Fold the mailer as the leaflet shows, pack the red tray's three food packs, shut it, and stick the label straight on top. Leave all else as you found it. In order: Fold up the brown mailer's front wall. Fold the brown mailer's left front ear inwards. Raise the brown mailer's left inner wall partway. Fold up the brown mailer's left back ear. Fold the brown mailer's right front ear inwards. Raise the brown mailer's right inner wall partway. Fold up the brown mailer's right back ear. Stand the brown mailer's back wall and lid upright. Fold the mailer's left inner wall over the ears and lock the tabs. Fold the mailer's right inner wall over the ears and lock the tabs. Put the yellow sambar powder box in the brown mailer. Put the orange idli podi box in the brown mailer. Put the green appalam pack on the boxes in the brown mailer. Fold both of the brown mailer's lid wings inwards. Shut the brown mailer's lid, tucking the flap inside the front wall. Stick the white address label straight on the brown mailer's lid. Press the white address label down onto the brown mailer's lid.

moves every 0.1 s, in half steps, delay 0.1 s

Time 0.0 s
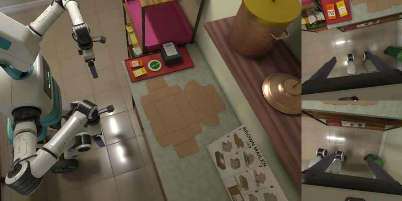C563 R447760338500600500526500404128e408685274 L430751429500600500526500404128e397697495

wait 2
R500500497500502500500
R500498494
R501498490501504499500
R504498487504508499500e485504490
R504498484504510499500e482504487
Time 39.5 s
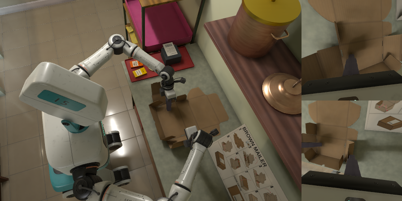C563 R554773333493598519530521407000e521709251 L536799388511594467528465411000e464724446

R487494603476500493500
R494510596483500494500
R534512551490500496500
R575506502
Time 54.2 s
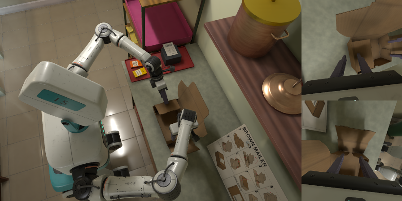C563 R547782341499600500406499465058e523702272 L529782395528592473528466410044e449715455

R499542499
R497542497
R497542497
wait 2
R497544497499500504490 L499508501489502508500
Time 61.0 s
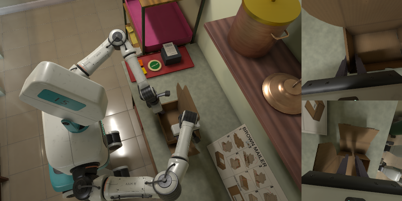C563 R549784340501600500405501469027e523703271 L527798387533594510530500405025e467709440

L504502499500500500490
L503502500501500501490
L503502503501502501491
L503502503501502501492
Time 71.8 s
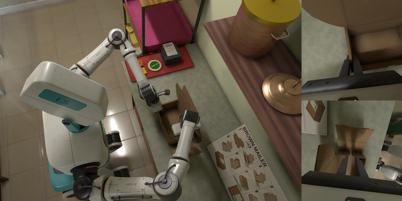C563 R549781340499600500405499469026e523702271 L527798389533594510530500405011e466709441

R509426458506474497500e485470450
R519444445510448496500
R526466432513432493500
R529484424516424493518
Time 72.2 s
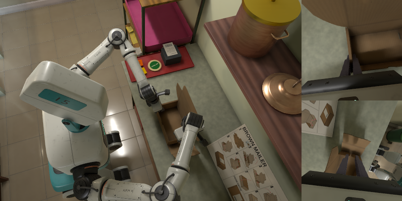C563 R551767331501600504413502451026e520697260 L526798389533594510530500405008e466709441

R529496418516420493500
R529500415514420492500
R527502417514420492500e475534426
R527506420517420492500e476534439
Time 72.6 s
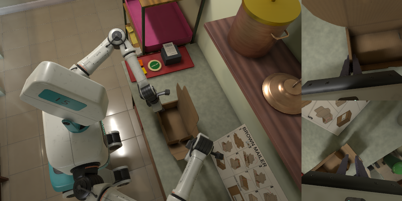C563 R557765314501599517455515412030e516705240 L526798389533594510530500405008e466709441

R525524428517420492500e482536453
R522546439514424492500
R512566466510440493500
R503576494507460496500
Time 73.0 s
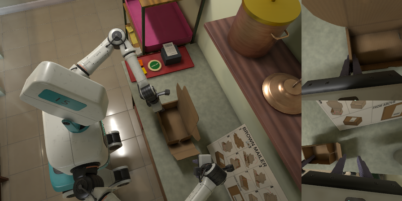C563 R562769299495596527505527404044e512712229 L526798388533594510530500405008e466709441

R491564528503480497500
R483542554501494499500
R477518571514498503500
R475502575528500509500
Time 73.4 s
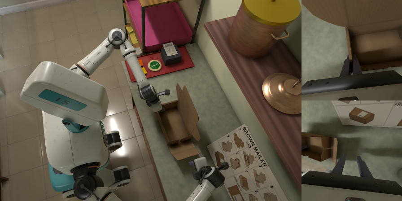C563 R561783303490595530529531410044e514718230 L527798388533594510530500405008e466709441

R474492576532502510500e503514503
R474488579530500510500
R474488579524500507500
R474492579517500506500
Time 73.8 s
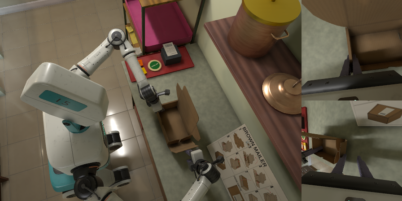C563 R556783319484586549527551418044e515722232 L526798389533594510530500405008e466709441

R473502578510500504500
R475512575504500501500
R480518562
R483520551499500499500e515496533
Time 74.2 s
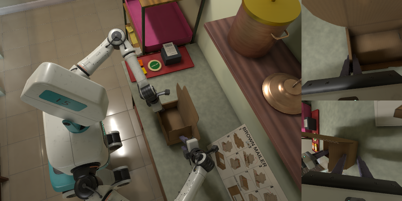C563 R550782336481581556525559423044e519724238 L526798389533594510530500405008e466709441

R480522537487500490500
R483526517478504480500
R493516501483504483500
R497508497
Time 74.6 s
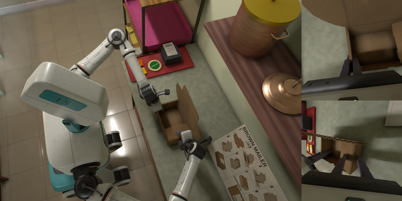C563 R547786343489586549528550418045e521720243 L526798389533594511530500405008e466709441

hold
hold
R494512497485502490500
R487522496473504479500
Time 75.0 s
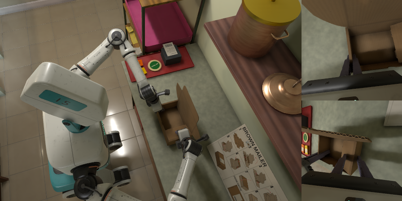C563 R547787343492588547529547417045e521719243 L526798389533594510530500405008e466709441

R486524497469504471500
R487526496469504471500
R489524494472506472500
R489526494475506472500
